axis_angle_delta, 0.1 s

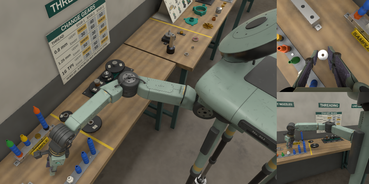R 519 657 54, 16 37 -91, 92 -39 1, 29. Base. Camera -24 648 1015, 48 -44 -76, -68 -73 0

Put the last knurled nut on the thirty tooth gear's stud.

position: 1.9 -3.8 3.2; rotation: -0.03 0.05 -1.00 4.3; gripper: 1.7
base: 0.0 0.0 0.0
